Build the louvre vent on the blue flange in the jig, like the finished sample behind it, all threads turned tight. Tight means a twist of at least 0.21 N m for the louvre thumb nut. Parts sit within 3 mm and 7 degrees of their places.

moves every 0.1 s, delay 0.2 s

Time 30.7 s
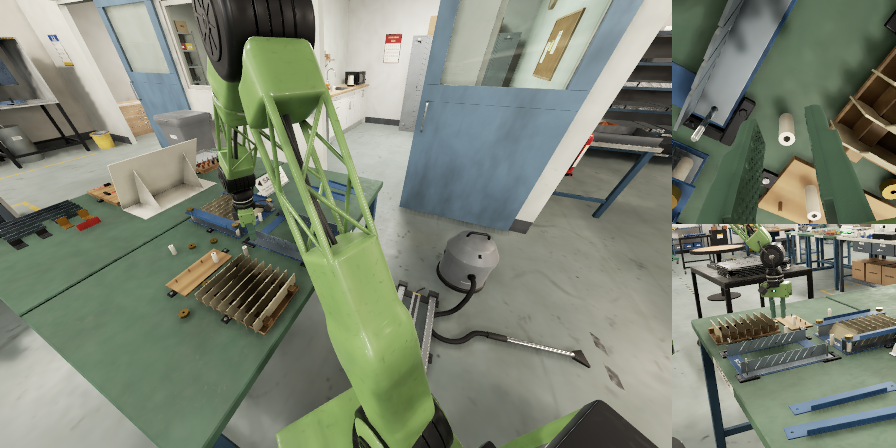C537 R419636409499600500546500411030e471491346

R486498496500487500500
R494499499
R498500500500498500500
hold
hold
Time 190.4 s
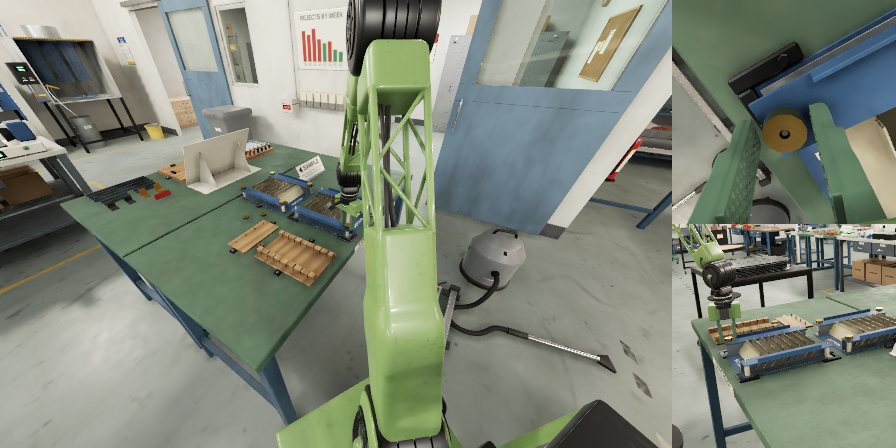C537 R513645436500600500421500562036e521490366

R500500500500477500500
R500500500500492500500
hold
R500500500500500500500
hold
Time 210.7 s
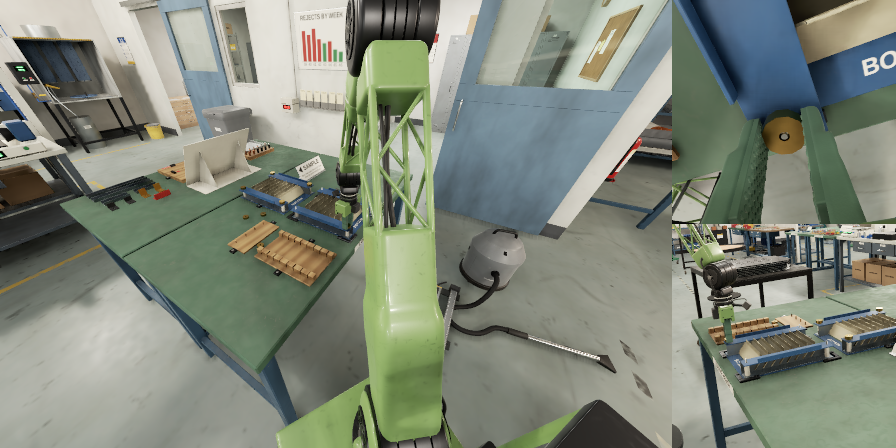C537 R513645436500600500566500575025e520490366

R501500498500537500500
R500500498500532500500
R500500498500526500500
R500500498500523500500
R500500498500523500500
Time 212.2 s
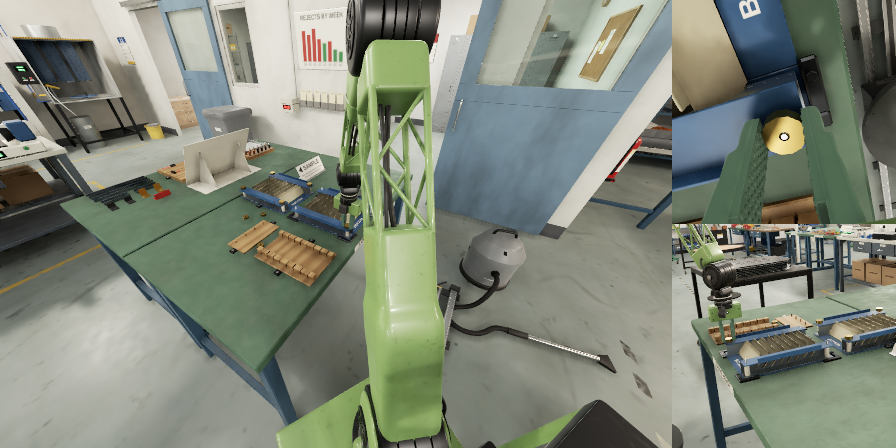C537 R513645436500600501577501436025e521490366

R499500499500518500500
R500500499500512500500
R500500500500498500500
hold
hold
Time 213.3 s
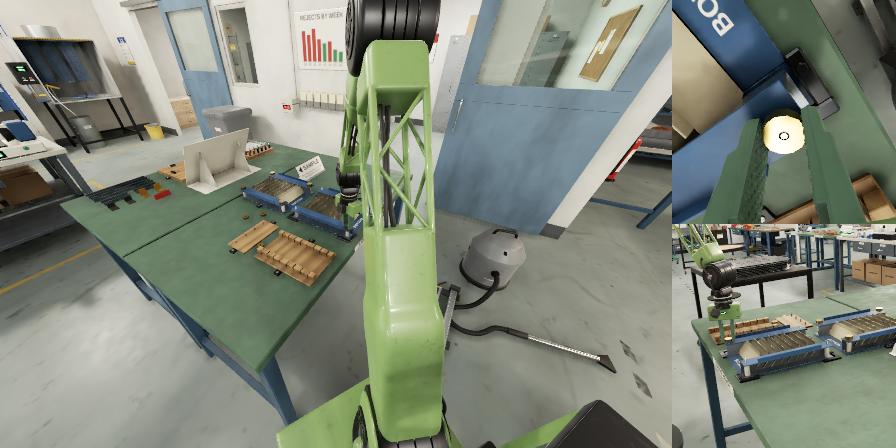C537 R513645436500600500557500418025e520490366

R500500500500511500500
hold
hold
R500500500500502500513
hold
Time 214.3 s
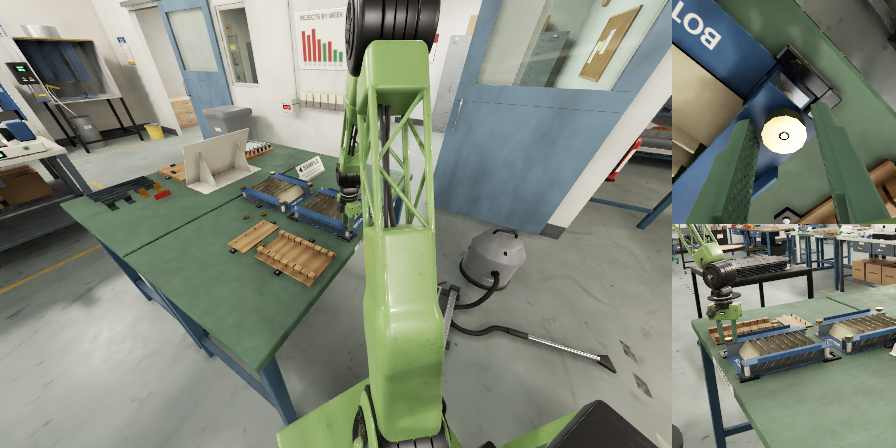C537 R513645436500600500544500410038e520490366

R483483496500488500500
R467486494500477500503
R456492491500469500503
R452498489500466500500
R450501489500464500500
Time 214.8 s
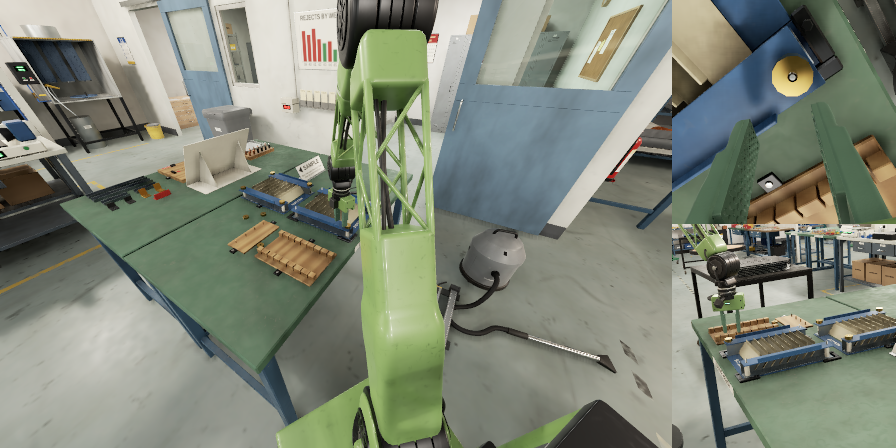C537 R503638434500600501563500423041e517487361

R449501490499464500500
R450500489499464501500
R450501489500464501500
R450500489500465501500
R449501489500465500500
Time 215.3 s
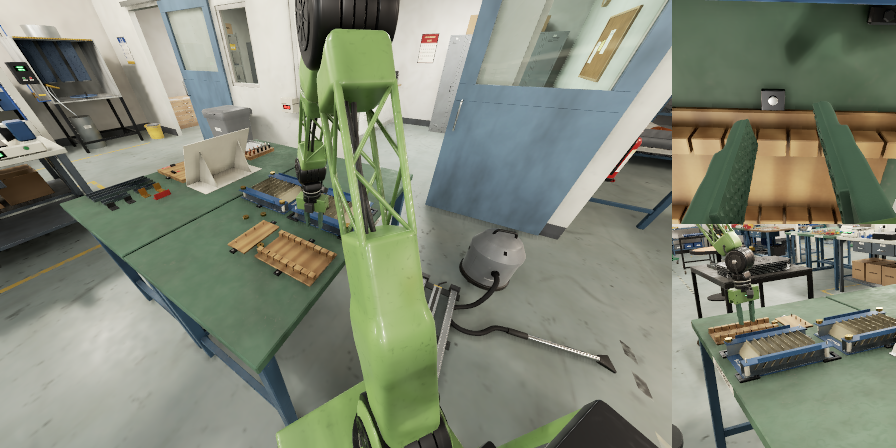C537 R474638428500600500599500486041e500487357

R450501490500464500500
R450500489500464501500
R450501489499464501500
R450501489499465500500
R453501490500467500500
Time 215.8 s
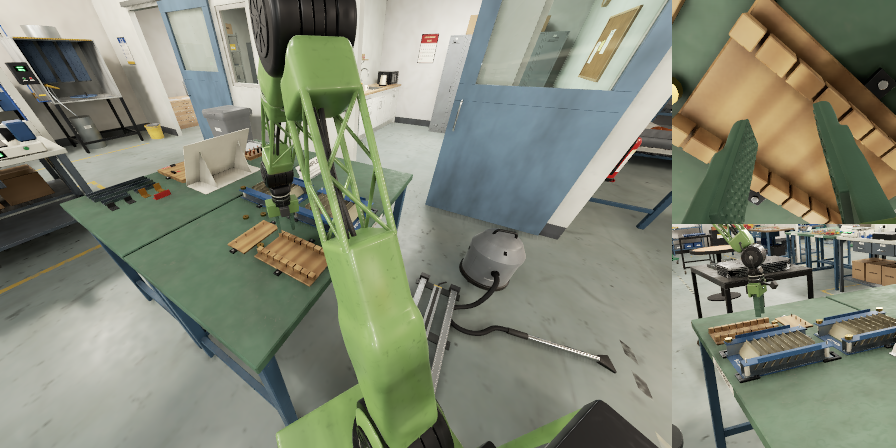C537 R446639422500600500586500551041e485490355

R458500491500469501500
R468500493500477501500
R479501496500486500500
R491500498500493500500
hold
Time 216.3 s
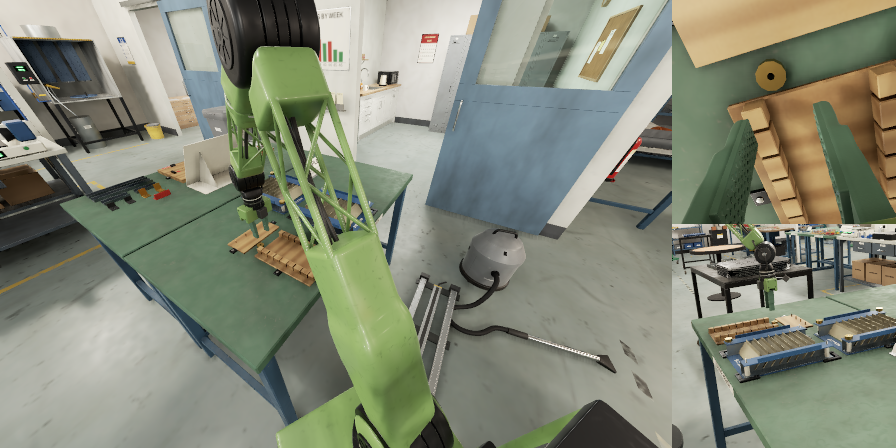C537 R427639418500600500554500584041e475492353

R500500500
hold
hold
hold
R496508502500500500497
R493518504500499500500
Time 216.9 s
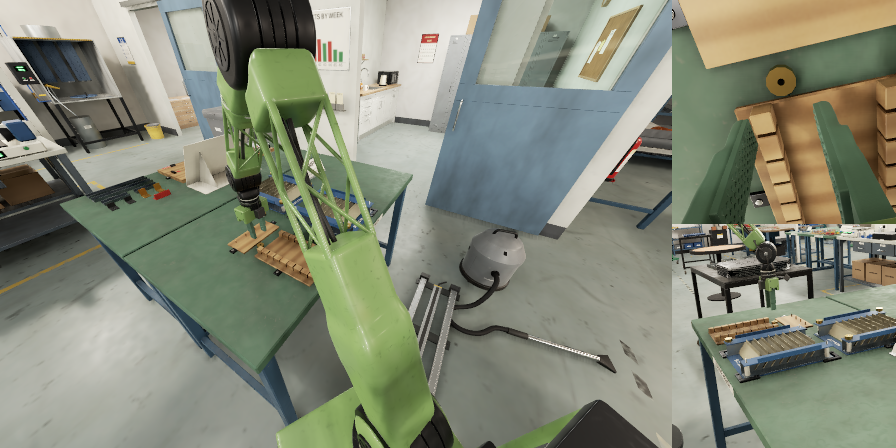C537 R426639418500600500551500586041e474493353

R494529504
R498532501
R499528500
R500520500
R500514500
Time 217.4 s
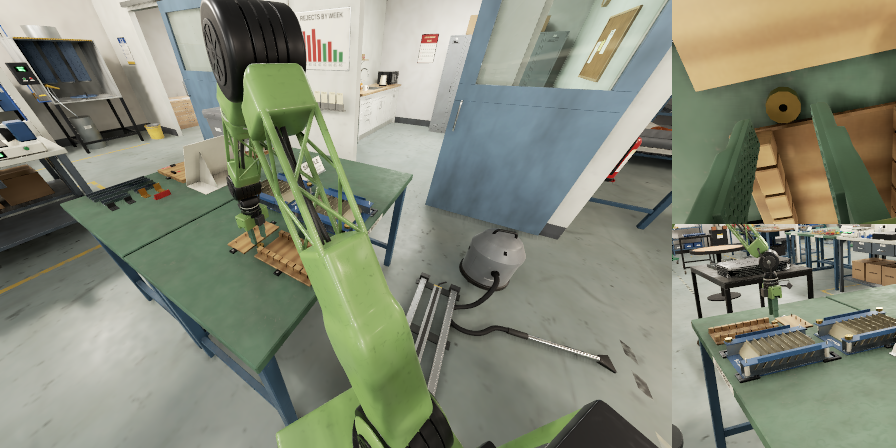C537 R424651419500600499550500587038e468500360

R500511500
R500506500
hold
hold
R500500499500500500462
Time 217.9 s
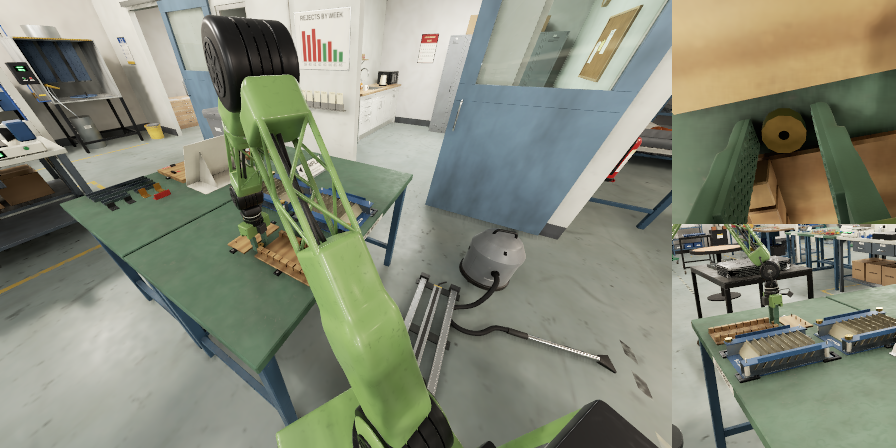C537 R424657419500600500550500587038e466502363

hold
R500500500
hold
hold
hold
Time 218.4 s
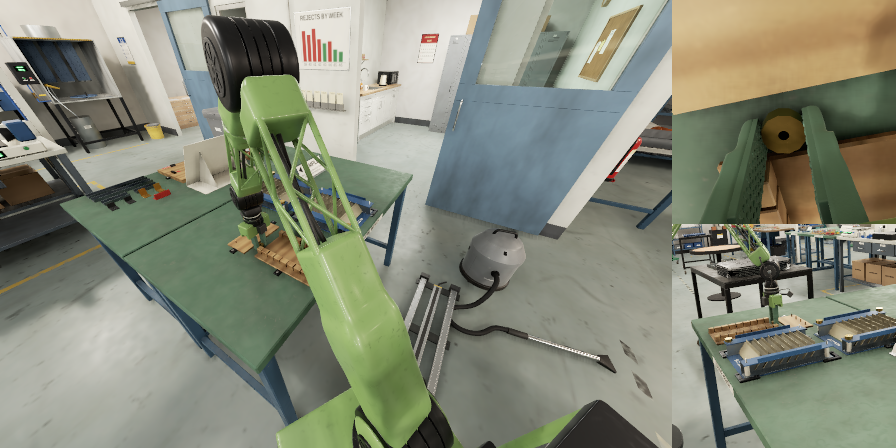C537 R424657419500600500550500587026e466502363

hold
hold
R500494500
R500487500
R500478500
R501472501500499500500
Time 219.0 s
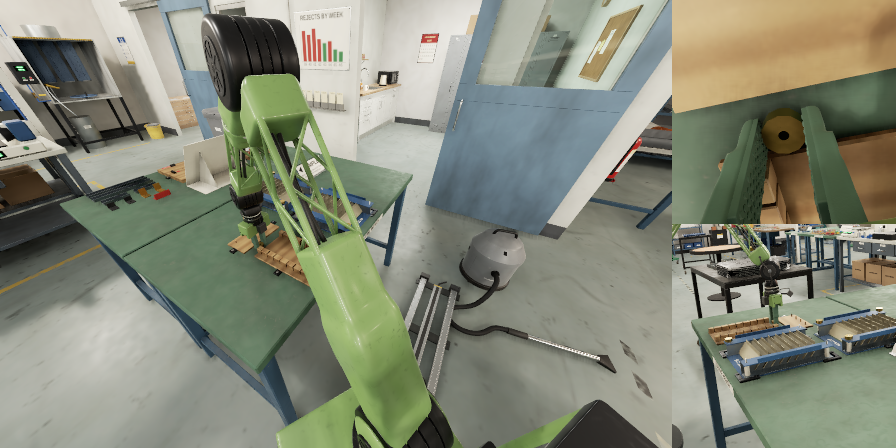C537 R424656419500600500550500587026e466502362

R504464507500491500500
R508463515500481500500
R513475522500472500500
R516491527500467500500
R516499529500464500500
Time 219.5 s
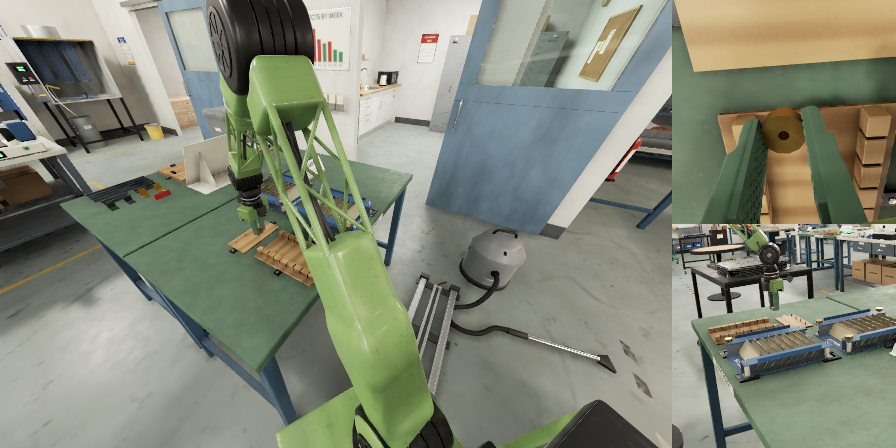C537 R427638425500600500526500597026e474495357

R517500529500464500500
R517500529500464500500
R517501529500463500500
R516500528501463500500
R517500528501464500500
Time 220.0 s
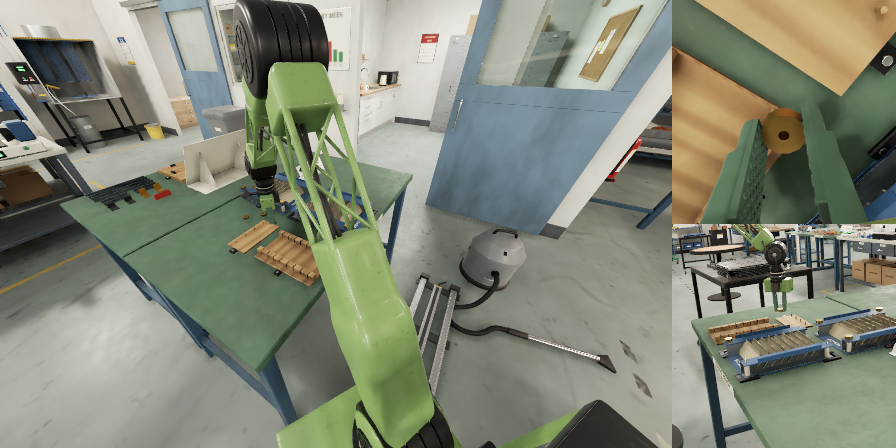C537 R436638440500600499460501592026e479498366

R517500529500464500500
R517500529500463500500
R516500528500463500500
R517500528501463500500
R517501529501464500500
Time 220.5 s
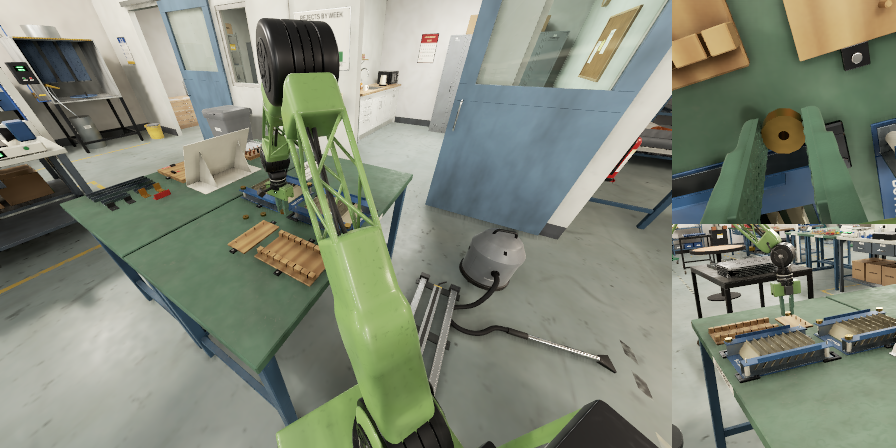C537 R445638454500600499414501551026e483502373

R516500528500465500500
R513501523500470500500
R510504517500478500500
R506504509500487500500
R502502504
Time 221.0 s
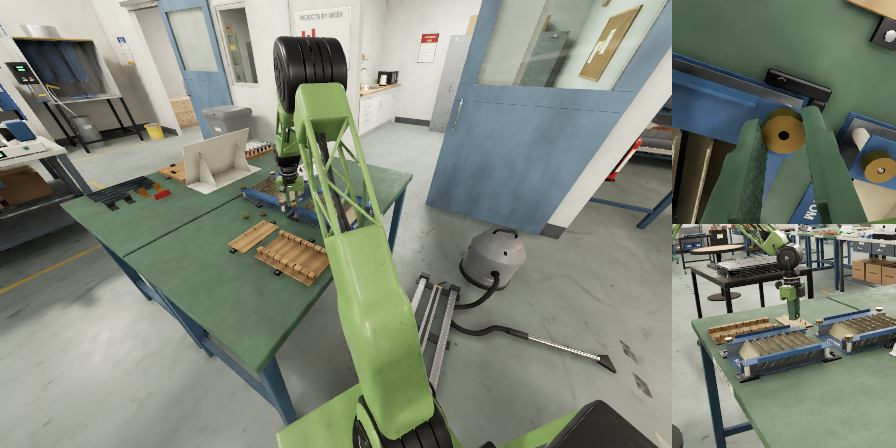C537 R453639468500600500400500492026e487507381

R500500500501499500500
R500500500
hold
R500500501
R499501503
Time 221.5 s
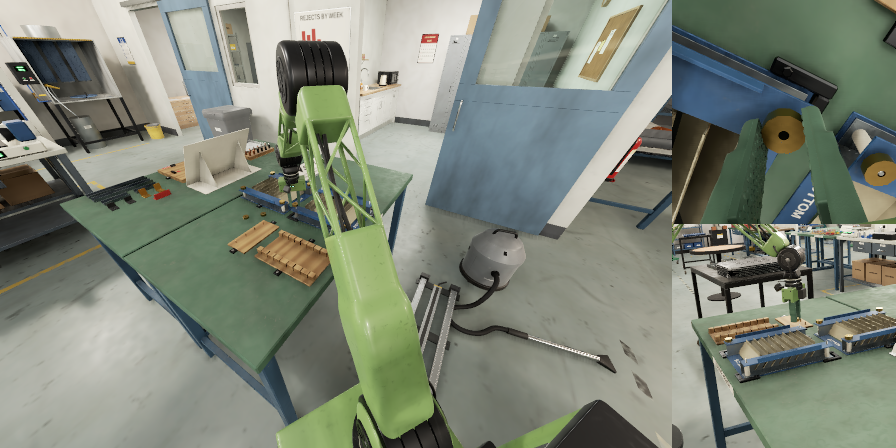C537 R454640470500600500401500485026e488508383

R499501505
R499502506
R500502505
R500502505
R500503504
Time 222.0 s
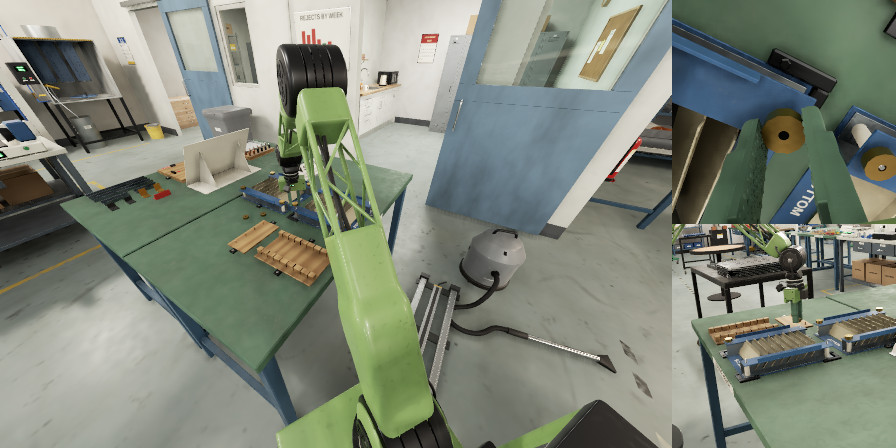C537 R453640472500600500401500485026e488509384

R499505502
R500506500
R500505499
R500505500
R500505500
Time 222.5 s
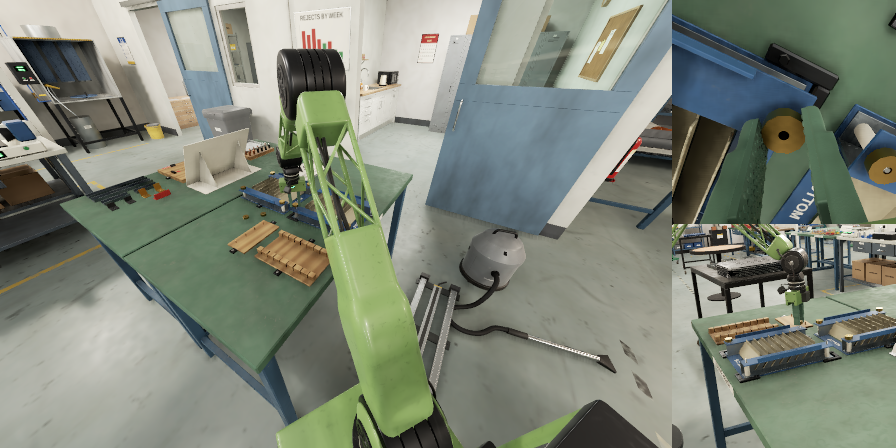C537 R453643473500600500401500485026e487511386

R500503500
R500501500
hold
hold
R500500500500517500500
R500500500500535500500
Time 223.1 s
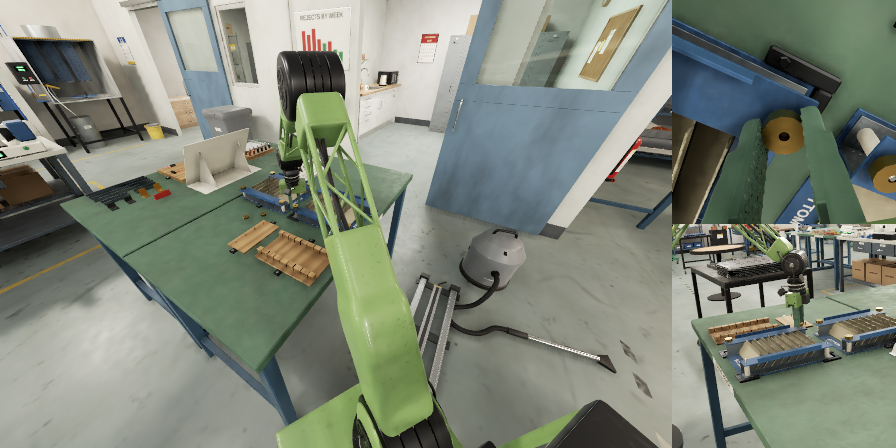C537 R453644473500600500401500485025e487511387

R500500500500541500500
R500500500500541500500
R500500500500542500500
R500500500500542500500
R500500500500542500500
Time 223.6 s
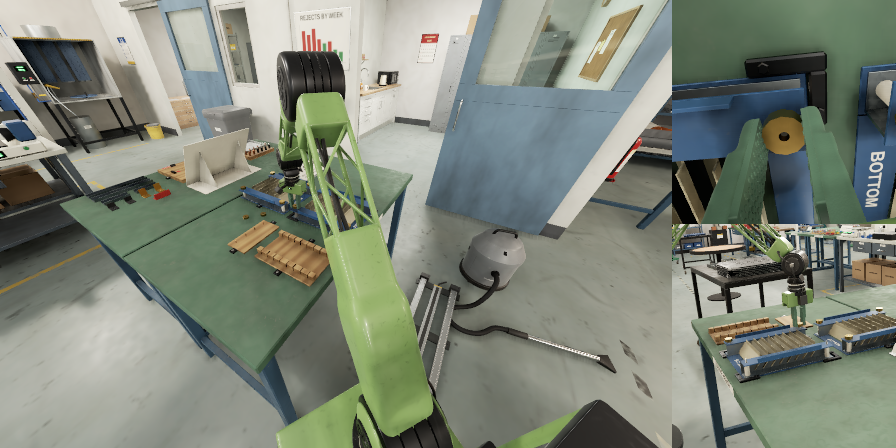C537 R453644473500600500411500546025e487512387

R500500500500542500500
R500500500500542500500
R500500500500542500500
R500500500500542500500
R500500500500542500500
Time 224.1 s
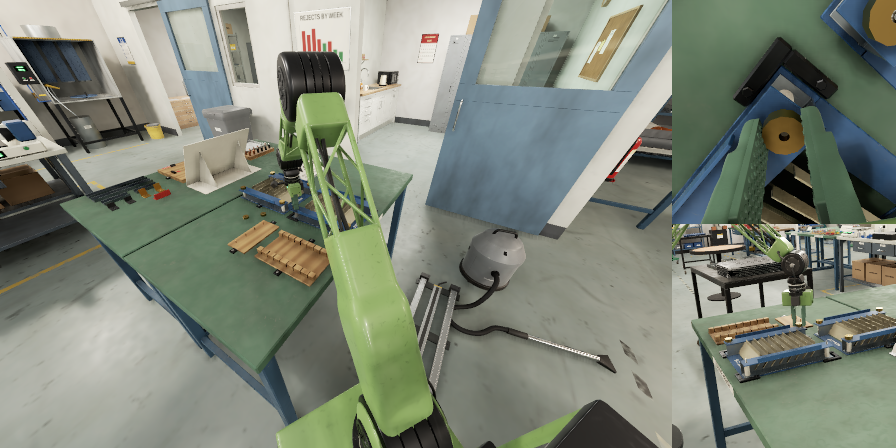C537 R453644473500600500478500598025e487512387

R500500500500542500500
R500500500500542500500
R500500500500542500500
R500500500500542500500
R500500500500541500500
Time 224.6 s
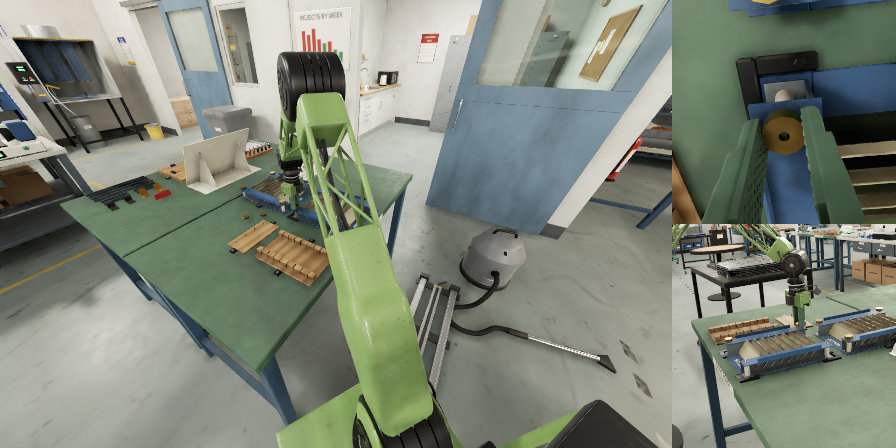C537 R453644473500600500554500584025e487512387

R500500500500541500500
R500500499500541500500
R500500499500541500500
R500500499500540500500
R500500499500540500500
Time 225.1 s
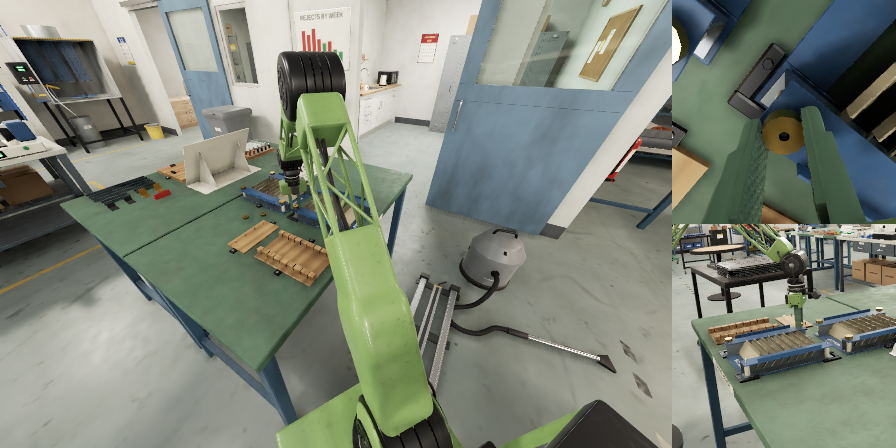C537 R453644473500600500597500523025e487512387

R500500499500540500500
R500500499500540500500
R500500499500540500500
R500500499500540500500
R500500499500540500500
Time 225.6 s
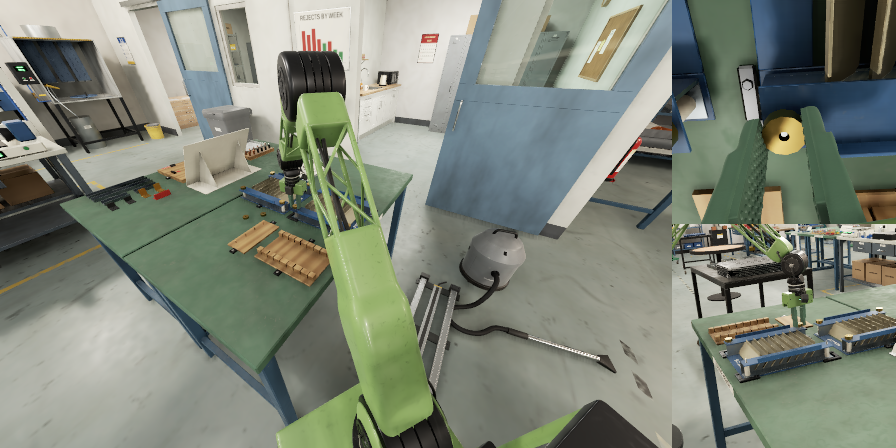C537 R453644473500600500590501457025e487512387

R500500499500540500500
R500500499500540500500
R500500499500540500500
R500500500500540500500
R499500500500540500500
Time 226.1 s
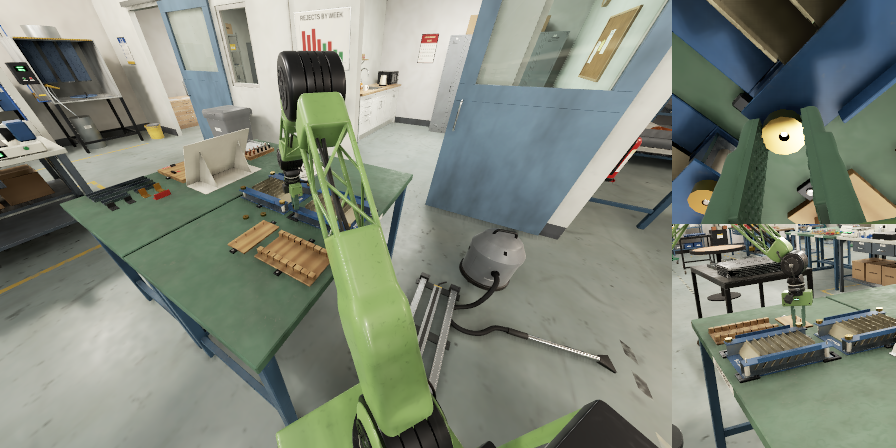C537 R453645473500600501530501405025e487511387

R499500500500540500500
R499500500500540500500
R500500500500540500500
R500500500500540500500
R500500500500541500500
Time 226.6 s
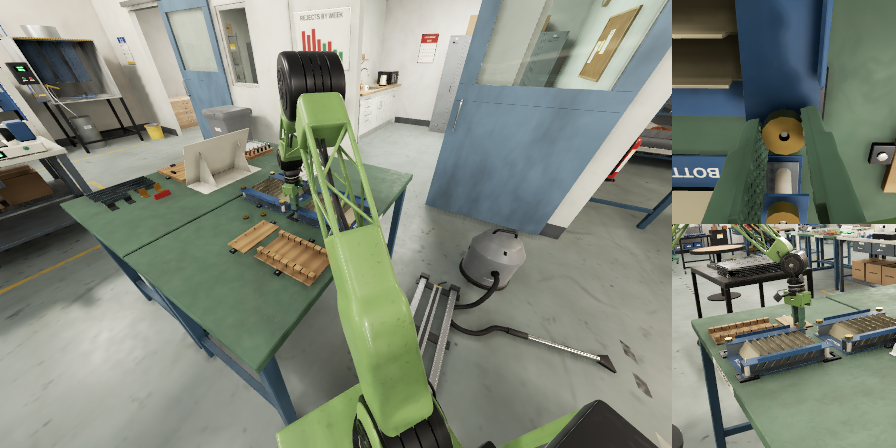C537 R453645473500600500457500410025e487512387

R499500500500540500511
R499500500500528500500
hold
R500500500500502500500
R501500500500499500500
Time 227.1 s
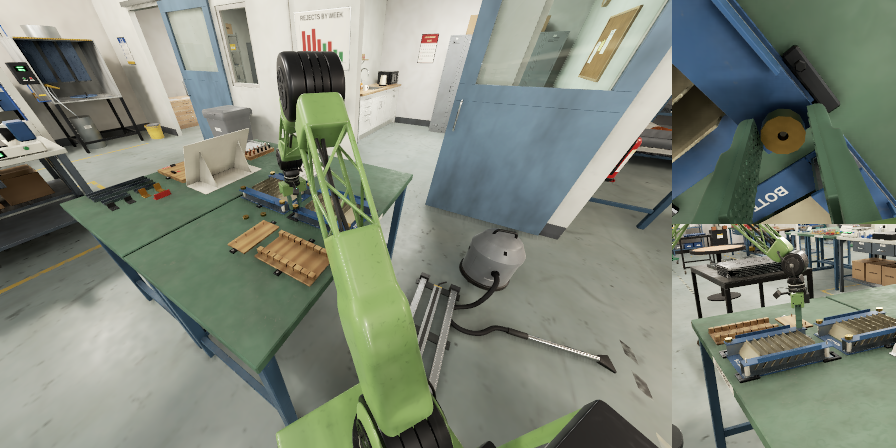C537 R453645473500600500416500446036e487512387

R501500500500486500500
R500499500500470500500
R500499500500462500500
R500499500500460500500
R500500500500460500500
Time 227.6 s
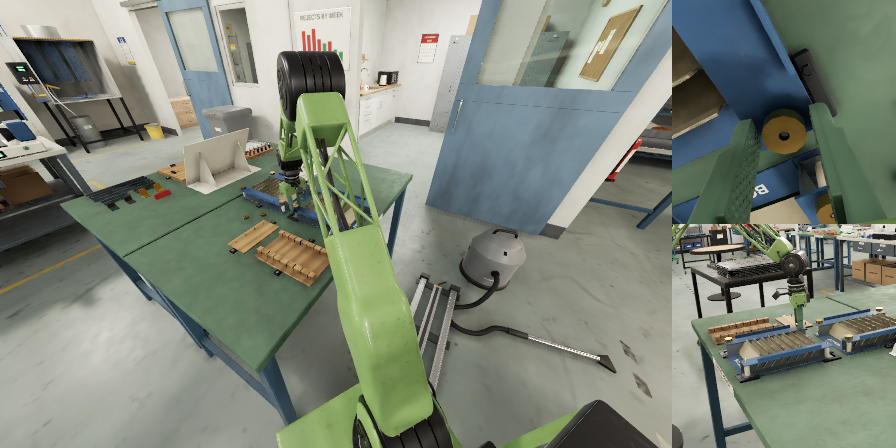C537 R453644473500600500435500424036e487511387

R500500500500460500500
R500500500500460500500
R500500500500459500500
R500500500500459500500
R500500500500460500500
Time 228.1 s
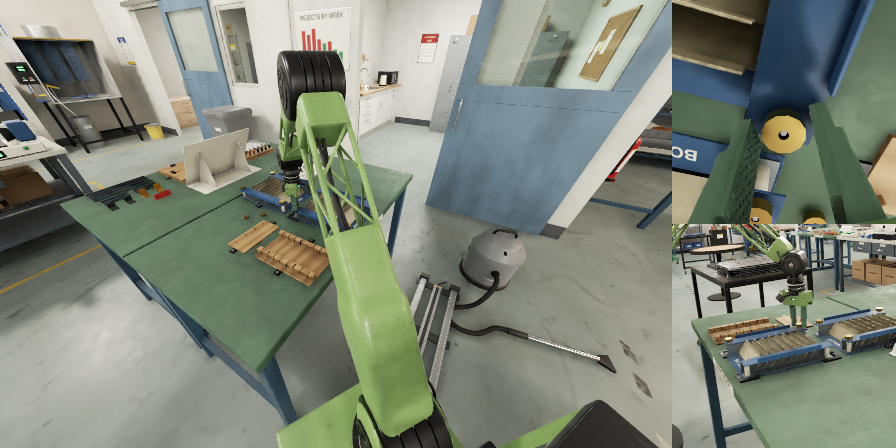C537 R453644473500600501504501400036e487511387

R500500500500460500500
R500500500500460500500
R500500500500460500500
R500500500500460500500
R500500500500460500500
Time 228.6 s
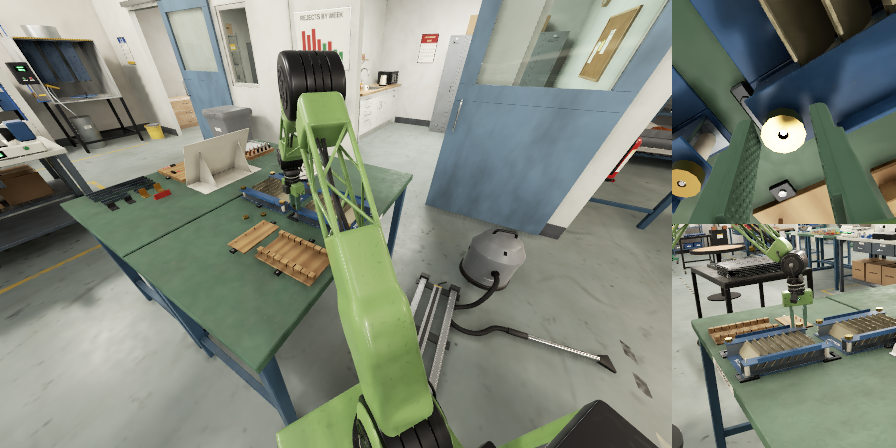C537 R453644473500600501572501430036e487511387

R500500500500460500500
R500500500500459500500
R500500500500459499500
R500500500500460499500
R499500500500460500500
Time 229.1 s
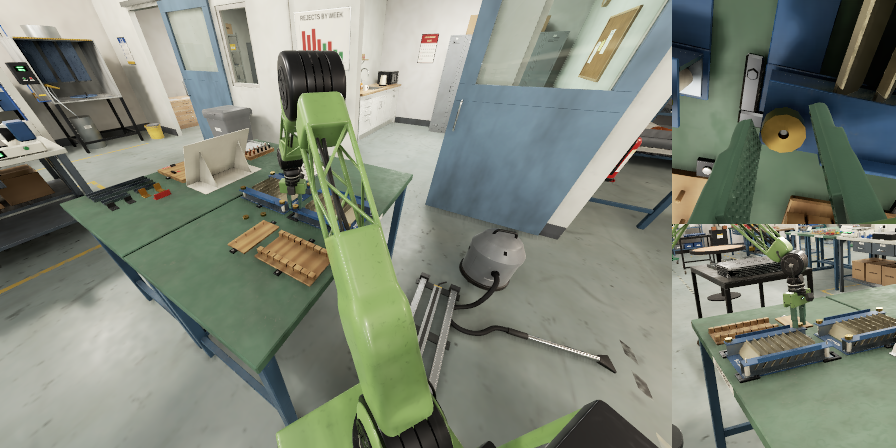C537 R453644473500600500600500507036e487511387

R500500500500460500500
R500500500500460500500
R500500500500460500500
R500500500500460500500
R500500500500460500500
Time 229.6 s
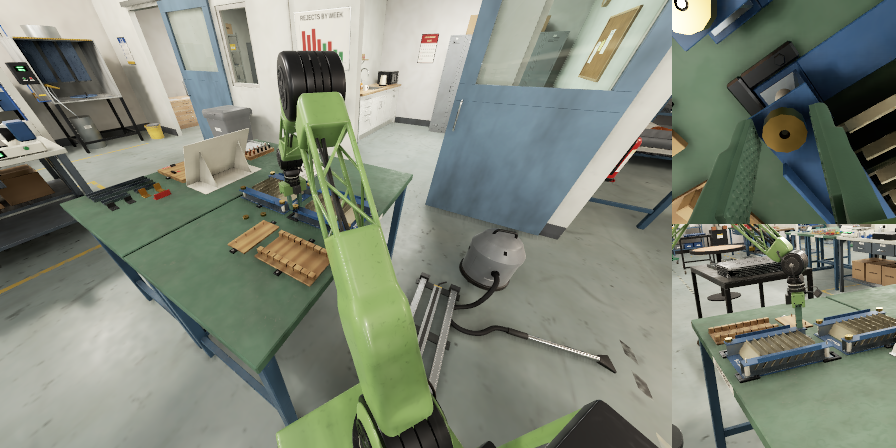C537 R453644473500600500569500573036e487511387

R500500500500459500500
R500500500500459500500
R500500500500460500500
R500500500500460500500
R500500500500460500500
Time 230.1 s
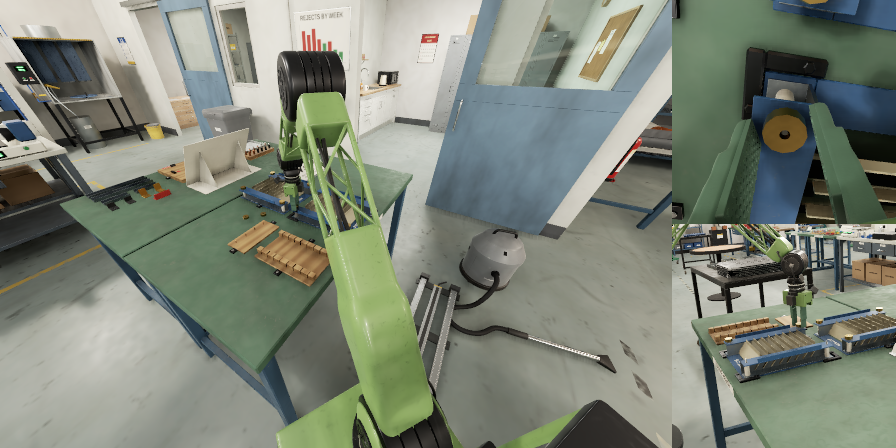C537 R453644473500600500507500600036e487511387

R500500500500460500500
R500500500500460500500
R500500500500460500500
R500500500500460500500
R500500500500459500500
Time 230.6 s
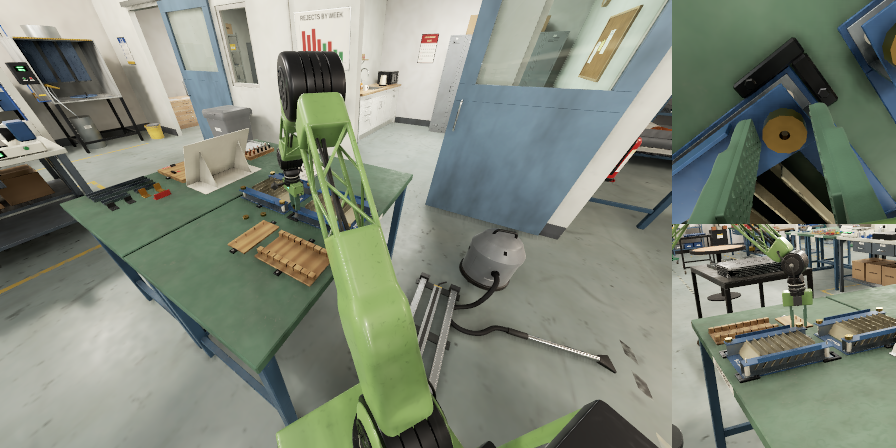C537 R453644473500600500431500573036e487512387

R500500500500459500500
R500500500500460500500
R500500500500468500464
R500500500500483500500
hold
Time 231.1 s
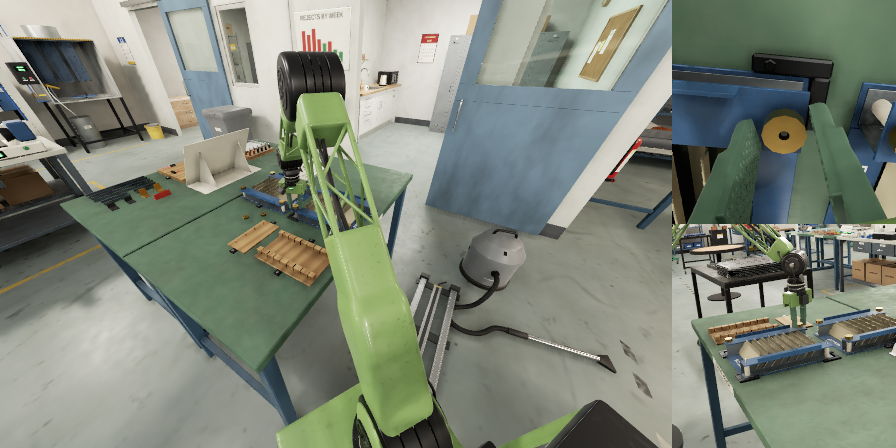C537 R453644473500600500400500510036e487512387

hold
hold
hold
hold
hold
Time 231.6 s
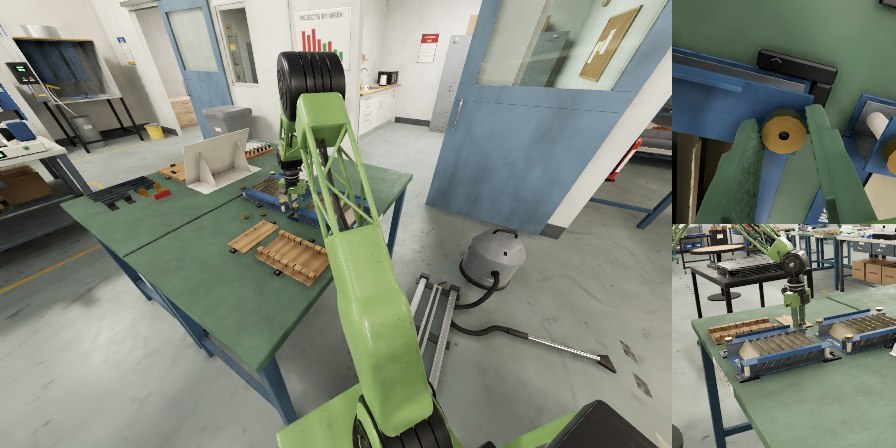C537 R453644473500600500400500506026e487512387

hold
hold
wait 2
R500500500500517500500
R500500500500534500500
R500500500500540500500
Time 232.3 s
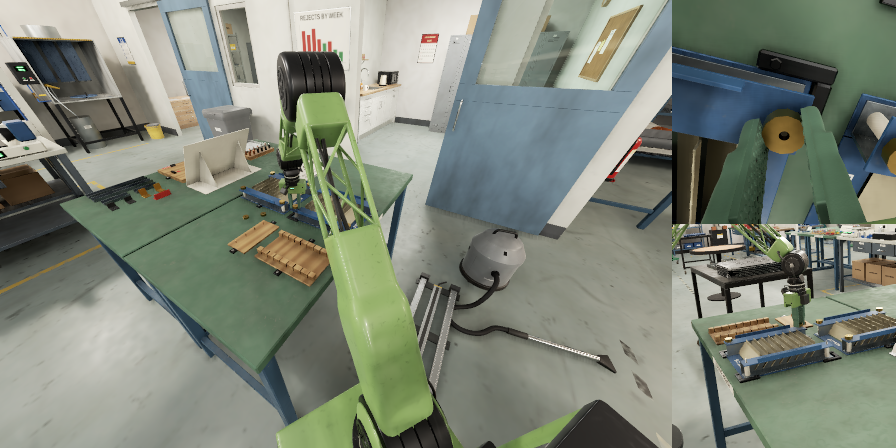C537 R453644473500600500400500509025e487512387

R500500500500540500500
R500500500500540500500
R500500500500540500500
R500500500500540500500
R500500500500540500500
